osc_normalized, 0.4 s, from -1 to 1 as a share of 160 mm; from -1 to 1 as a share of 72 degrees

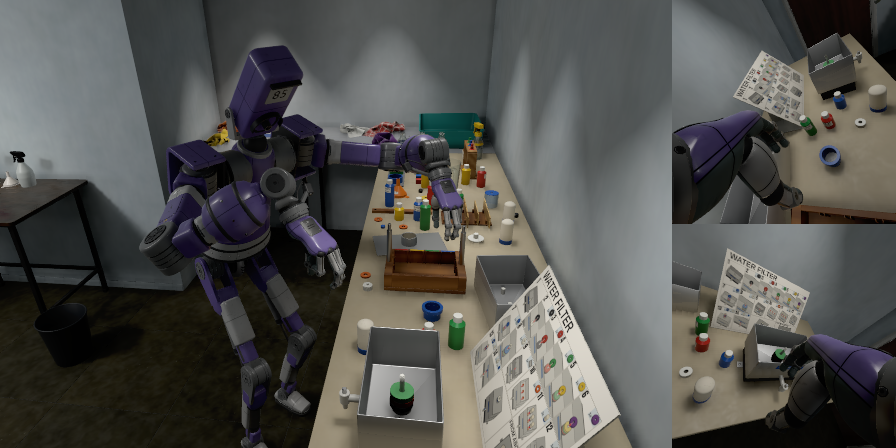R 560 -205 273, 0 0 -100, 100 0 0, 62, tips 15 9 124, 24 85 125, 6 85 125, -10 40 66. L 599 222 232, 0 0 -100, -87 50 0, 62, tips 15 -8 124, 24 -85 125, 6 -85 125, -10 -41 66. Base. Camera 1206 -811 818, -64 64 -43, 73 69 -4

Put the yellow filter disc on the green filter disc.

[0.000, 0.000, 0.000, 0.000, 0.000, 0.000, -0.29, 0.000, 0.000, 0.000, 0.000, 0.000, 0.000, 0.000, 0.000, 0.000, 0.000, 0.000, 0.000, 0.001, 0.000, 0.002, 0.000, 0.000, 0.000, -0.30, 0.000, 0.000, 0.000, 0.000, 0.000, 0.000, 0.000, 0.000, 0.000, 0.000, 0.000, 0.000, -0.494, 0.372, 0.075]
